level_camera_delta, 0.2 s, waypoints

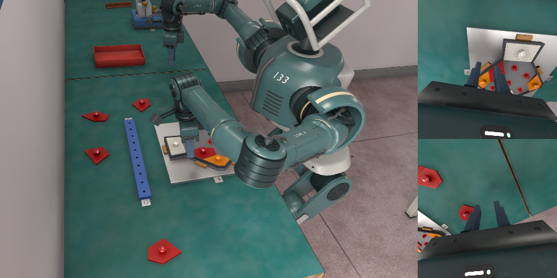R -86 654 1220, 1 100 0, 6 0 100, 30. L 3 682 760, 10 99 2, -14 -1 99, 28. Base. Camera 762, 5 64 76, 100 -8 0

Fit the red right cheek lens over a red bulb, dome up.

R500500500500500500500 L492500449499501501500 B500500500
